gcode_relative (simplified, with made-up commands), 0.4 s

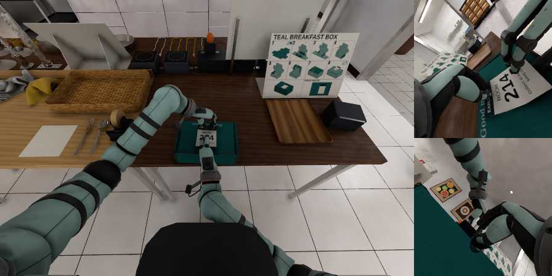R 438 7 894, 92 -1 -40, 40 10 91, 21, tips 13 19 105, 18 52 106, 3 52 105. L 521 -7 879, 4 -17 -98, -21 96 -17, 4, tips 13 -32 104, 18 -48 105, 3 -48 105. Base. Head 0 47. Camera 138 1 1350, 57 0 -82, 0 -100 0

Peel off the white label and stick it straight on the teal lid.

T1 G91 G1 X-3.0 Y0.0 Z0.4 A0.0 B0.0 C0.0 S17.8
T1 M100 (thumb) -1.1 2.7 0.4
T2 G91 G1 X0.3 Y0.1 Z-0.2 A0.0 B0.0 C0.0 S9.9
